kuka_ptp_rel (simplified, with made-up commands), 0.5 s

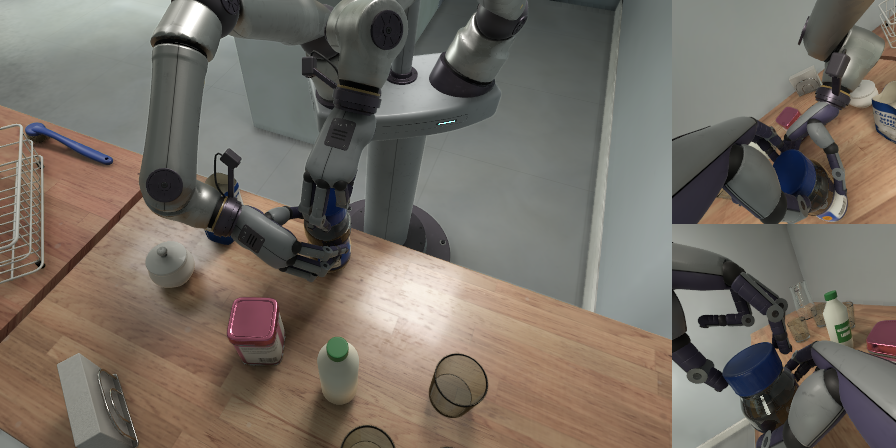R joints 26 43 74 47 72 -47, 510 -284 85, -33 78 -53, 93 36 -5, 76, tips 18 1 137, 27 96 138, 5 92 138, -15 87 134. L joints -53 58 70 -39 38 42, 509 -271 163, 0 1 -100, -84 55 1, 65, tips 24 -13 137, 27 -97 138, 6 -92 138, -11 -28 72. Camera 928 -320 654, -61 8 -79, 16 99 -2

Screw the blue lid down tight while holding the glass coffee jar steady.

R: PTP_REL {A1 0.01, A2 -0.32, A3 -0.88, A4 -0.28, A5 0.82, A6 0.91}
R: GRIP(105.6)
R: SET_thumb({thumb_x -1.3, thumb_y -8.8, thumb_z 0.0})
R: SET_index({index_x 0.3, index_y 11.9, index_z 0.0})
R: SET_middle({middle_x 0.0, middle_y 15.0, middle_z 0.1})
R: SET_ring({ring_x -1.8, ring_y 19.8, ring_z 0.2})
L: PTP_REL {A1 -0.32, A2 -0.45, A3 -0.96, A4 0.75, A5 1.59, A6 -0.30}
L: GRIP(90.2)
L: SET_thumb({thumb_x -6.7, thumb_y 10.3, thumb_z -0.7})
L: SET_index({index_x 0.3, index_y -4.3, index_z 0.1})
L: SET_middle({middle_x 0.0, middle_y -5.8, middle_z 0.1})
L: SET_ring({ring_x 0.1, ring_y -2.8, ring_z 11.7})
